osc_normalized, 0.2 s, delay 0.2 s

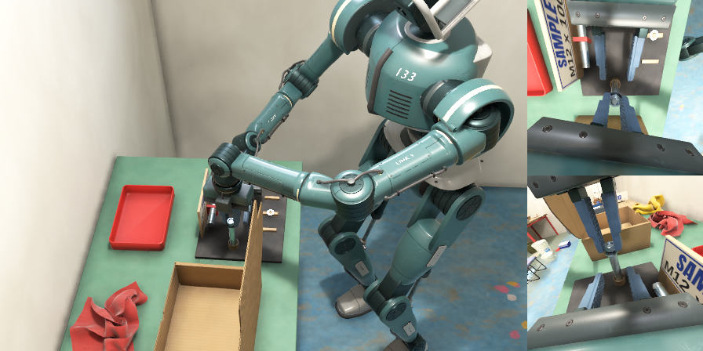R 509 -40 74, 54 77 -34, 82 -57 0, 40. L 533 -8 116, -1 -1 -100, -70 71 0, 18. Base. Camera 919 1006 1413, -29 -62 -73, -89 45 -2

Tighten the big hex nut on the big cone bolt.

[-0.001, 0.001, -0.005, 0.000, 0.000, 0.000, 0.27, 0.000, 0.000, 0.002, -0.003, -0.007, -0.643, 0.99, 0.000, 0.000, 0.000]
